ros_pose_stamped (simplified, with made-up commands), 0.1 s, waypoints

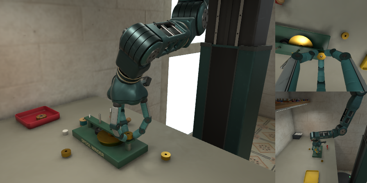R 394 70 74, 0 0 -100, 11 99 0, 20, tips 0 -18 152, 17 10 152, -16 9 152. Base. Camera 628 484 340, -51 -80 -31, -84 54 0
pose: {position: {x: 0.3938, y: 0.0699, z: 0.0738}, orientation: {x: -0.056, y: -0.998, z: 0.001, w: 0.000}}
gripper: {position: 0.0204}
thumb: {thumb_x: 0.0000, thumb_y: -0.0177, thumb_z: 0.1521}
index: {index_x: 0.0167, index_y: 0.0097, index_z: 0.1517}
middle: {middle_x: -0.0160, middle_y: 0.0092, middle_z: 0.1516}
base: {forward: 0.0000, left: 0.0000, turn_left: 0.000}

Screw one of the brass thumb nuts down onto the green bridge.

pose: {position: {x: 0.3938, y: 0.0699, z: 0.0738}, orientation: {x: 0.101, y: -0.995, z: -0.001, w: 0.001}}
gripper: {position: 0.0211}
thumb: {thumb_x: 0.0000, thumb_y: -0.0187, thumb_z: 0.1521}
index: {index_x: 0.0177, index_y: 0.0096, index_z: 0.1516}
middle: {middle_x: -0.0170, middle_y: 0.0092, middle_z: 0.1516}
base: {forward: 0.0001, left: 0.0000, turn_left: 0.000}
